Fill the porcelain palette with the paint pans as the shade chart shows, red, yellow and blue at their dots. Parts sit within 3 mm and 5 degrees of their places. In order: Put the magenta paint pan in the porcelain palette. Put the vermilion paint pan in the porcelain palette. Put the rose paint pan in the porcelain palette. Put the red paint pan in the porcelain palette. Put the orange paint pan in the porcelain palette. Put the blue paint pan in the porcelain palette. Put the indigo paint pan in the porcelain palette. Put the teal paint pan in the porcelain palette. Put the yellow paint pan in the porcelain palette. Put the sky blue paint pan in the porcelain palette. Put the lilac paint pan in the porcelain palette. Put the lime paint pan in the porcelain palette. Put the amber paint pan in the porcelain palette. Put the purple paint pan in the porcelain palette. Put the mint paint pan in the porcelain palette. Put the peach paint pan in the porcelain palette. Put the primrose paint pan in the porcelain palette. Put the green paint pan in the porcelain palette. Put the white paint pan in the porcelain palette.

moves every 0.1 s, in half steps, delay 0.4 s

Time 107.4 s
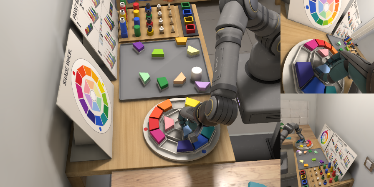C546 R514700402500600500449500586024t513521604i517557605m503558605e553628451

Rt501510497i500493498m500497499
Rt500503500i500498500m500499500
Rt500499500i500501500m500501500
Rt500499500i500501500
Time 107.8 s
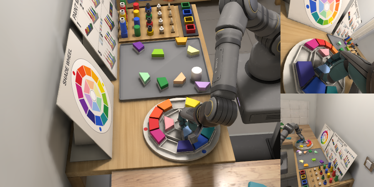C546 R514701402500600500449500586024t513521604i517557605m504558605e553628451

Rt500499500i500502500m500502500
Rt500498500i500502500m500503500
Rt500497500i500503500m500503500
Rt500498500m500501500
hold
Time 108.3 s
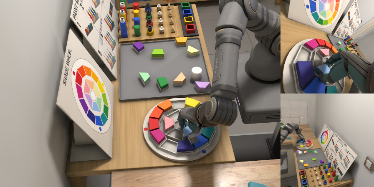C546 R514700402500600500449500586027t513519605i517559606m504559605e553628451

R499498504
R498492506
R498466506
R500440506
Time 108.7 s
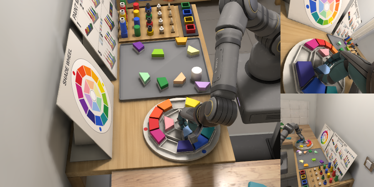C546 R514700402500600500449500586032t513517605i517562606m504562605e553628451

R505436515500506500500
R511452532500514500500
R522470560500524500500
R532480585500536500500e534462547
R545486609500546500500e547456556
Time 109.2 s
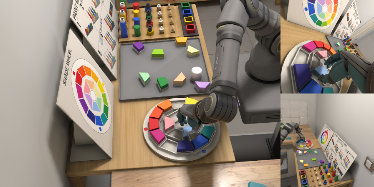C546 R514696402500600500449500586032t513517605i517562606m504562605e554627452

R550492623501554498500
R553496631501558498500
R553502631501558498500
R547506618501552498500
